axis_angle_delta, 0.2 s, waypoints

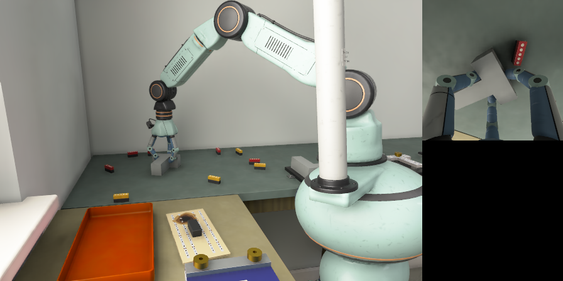R 557 157 35, 0 0 -100, -42 -91 0, 43, tips 0 -29 145, 28 16 146, -24 12 145. Base. Camera -327 775 381, 70 -67 -25, -70 -72 0

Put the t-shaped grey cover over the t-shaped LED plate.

position: 0.0 0.0 0.0; rotation: -0.12 -0.04 -0.99 0.7; gripper: 2.8; thumb: 0.0 2.1 -0.9; index: -3.0 -1.7 -1.5; middle: 2.6 -1.3 -1.4
base: -0.1 0.0 0.0
